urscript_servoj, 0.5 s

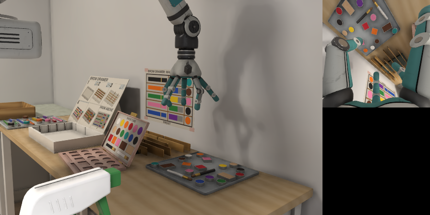R joints -5 46 95 0 39 -94, 625 46 212, 0 0 -100, -16 99 0, 96, tips 0 -62 147, 113 -37 129, 31 43 147, -31 43 147, -113 -37 129. Torso joints 851. Base. Camera 111 -809 347, 44 89 -15, 90 -44 2
servoj([-0.0799, 0.8034, 1.6594, -0.0026, 0.6795, -1.6446])
rq_move(101)
set_thumb([0.000, -0.062, 0.147])
set_index([0.113, -0.037, 0.129])
set_middle([0.031, 0.043, 0.147])
set_ring([-0.031, 0.043, 0.147])
set_little([-0.113, -0.037, 0.129])
set_torso([0.851])
set_base([0.000, 0.000, 0.0000])

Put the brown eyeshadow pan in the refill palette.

servoj([-0.0938, 0.8128, 1.6418, -0.0045, 0.6860, -1.6692])
rq_move(163)
set_thumb([0.000, -0.044, 0.147])
set_middle([0.018, 0.025, 0.147])
set_ring([-0.018, 0.025, 0.147])
set_base([0.000, 0.000, 0.0001])
